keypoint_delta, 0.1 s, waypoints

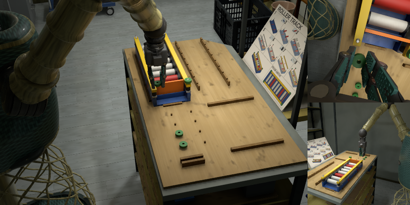R -28 840 1270, 0 100 -1, 99 0 14, 25. Base. Camera 989, -3 60 80, 100 5 0

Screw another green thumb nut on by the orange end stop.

R491494518524499498472500500 B500500500
